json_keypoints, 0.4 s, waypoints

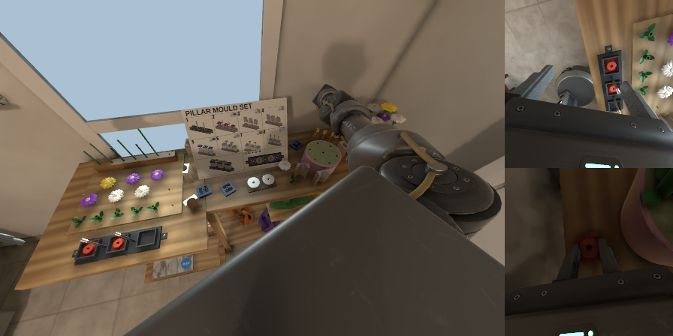R 443 -838 33, -16 -55 -82, -96 29 -1, 31. L 482 440 203, 0 0 -100, 68 -74 0, 110. Base. Head -34 54. Camera 112 -41 650, 49 -33 -81, -56 -83 0
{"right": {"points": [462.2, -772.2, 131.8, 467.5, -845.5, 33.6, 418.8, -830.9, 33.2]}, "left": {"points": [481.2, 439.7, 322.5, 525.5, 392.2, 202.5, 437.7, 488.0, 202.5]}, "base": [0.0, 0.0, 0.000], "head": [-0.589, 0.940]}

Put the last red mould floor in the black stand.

{"right": {"points": [460.6, -750.5, 196.5, 461.9, -821.2, 97.4, 422.5, -810.0, 97.4]}, "left": {"points": [480.9, 440.1, 322.5, 525.2, 392.5, 202.6, 437.4, 488.4, 202.5]}}
